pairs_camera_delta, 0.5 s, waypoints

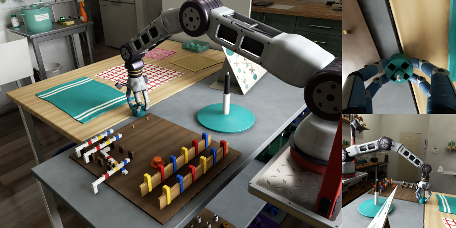R -143 -30 1296, 3 87 49, -55 -40 73, 39, tips 19 -27 145, 18 28 145, -18 28 145, -18 -27 145. Base. Camera 1499, -4 -87 -49

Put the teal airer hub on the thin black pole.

position x=+44 y=-75 z=-52 rotation rx=-1.2 ry=-25.9 rz=-14.8 grip=-15 thumb thumb_x=-1 thumb_y=+30 thumb_z=-13 index index_x=+0 index_y=-43 index_z=-21 middle middle_x=+0 middle_y=-43 middle_z=-21 ring ring_x=+0 ring_y=+42 ring_z=-21 | base forward=+0 left=+0 turn_left=+0.0
